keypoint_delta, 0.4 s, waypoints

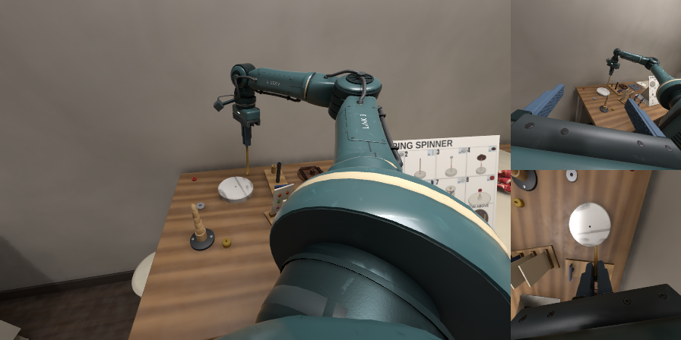R -31 272 575, 1 100 0, -49 0 87, 7. L -422 70 -19, 33 14 93, 94 3 -34, 110. Base. Head -55 35. Camera 1336, 0 57 82, 100 0 0

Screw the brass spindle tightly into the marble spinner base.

R455515469498500507500499492 L500500500 B500500500 E501500
